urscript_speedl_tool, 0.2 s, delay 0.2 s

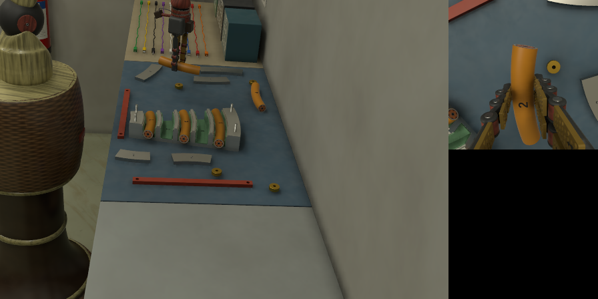R -92 804 1905, -1 100 1, 28 0 96, 31. Base. Camera 935, 5 51 86, 100 -10 0

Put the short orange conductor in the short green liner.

speedl(in_tool([-0.003, -0.189, 0.000, -0.01, -0.02, -1.00]), a=5)
rq_move(214)
set_base([0.000, 0.000, 0.00])
